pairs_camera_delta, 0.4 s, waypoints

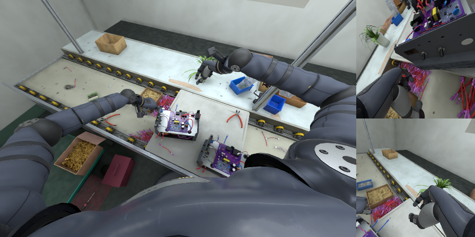R 98 -196 598, -45 49 74, -9 -86 51, 9, tips 15 30 125, 16 65 126, 6 44 74, -10 40 66, -22 39 60. L -172 -34 763, -17 48 86, -87 34 -36, 33, tips 16 -14 110, 16 -80 111, 6 -44 74, -10 -40 66, -22 -39 59. Base. Head -13 60. Camera 730, 0 -51 -86

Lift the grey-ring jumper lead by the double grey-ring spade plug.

R: position x=+0 y=+0 z=+0 grip=+1 thumb thumb_x=+0 thumb_y=+0 thumb_z=+0 index index_x=-1 index_y=+0 index_z=-1 middle middle_x=+0 middle_y=-1 middle_z=-1 ring ring_x=+0 ring_y=+0 ring_z=+0 little little_x=+0 little_y=+0 little_z=+0 | L: position x=+0 y=+26 z=+43 rotation rx=+0.0 ry=-0.5 rz=-0.5 grip=+1 thumb thumb_x=+0 thumb_y=+1 thumb_z=+0 index index_x=+0 index_y=+0 index_z=+0 middle middle_x=+0 middle_y=+0 middle_z=+0 ring ring_x=+0 ring_y=+0 ring_z=-1 little little_x=+0 little_y=+0 little_z=+0 | base forward=+0 left=+0 turn_left=+0.0
